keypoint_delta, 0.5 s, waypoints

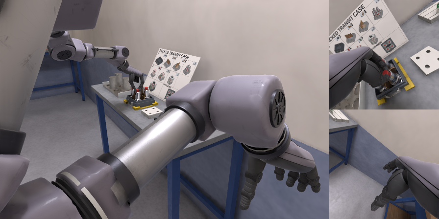R 183 305 331, 0 100 0, 84 0 53, 96, tips 15 -12 123, 26 105 124, 5 106 125, -16 106 122, -40 102 103. L -155 397 1214, 4 100 0, -84 3 -54, 10, tips 14 -34 123, 22 -59 126, 5 -58 125, -12 -43 56, -28 -40 51. Base. Camera 501, -1 40 92, 100 1 0

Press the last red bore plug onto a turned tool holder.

R500500500 L500500500492501495508500505t500506500i500493500m500493500r500501500l500500500 B500500500
